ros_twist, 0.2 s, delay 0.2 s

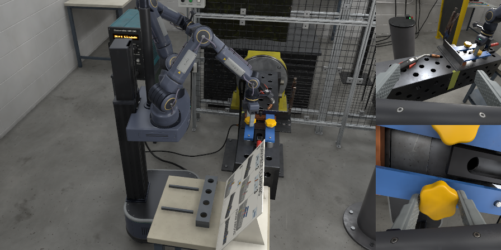R 487 -162 180, 0 0 -100, 15 -99 0, 53. L 263 339 426, 76 -57 -30, -58 -81 6, 110. Base. Camera 278 -1718 1177, -5 83 -55, 100 5 -2

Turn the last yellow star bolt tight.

right_twist: {linear: {x: 0.000, y: 0.000, z: 0.000}, angular: {x: 0.00, y: 0.00, z: 0.08}}
right_gripper: {position: 0.065}
left_twist: {linear: {x: 0.000, y: 0.000, z: 0.000}, angular: {x: 0.00, y: 0.00, z: 0.00}}
left_gripper: {position: 0.110}
cmd_vel: {linear: {x: 0.000, y: 0.000}, angular: {z: 0.00}}
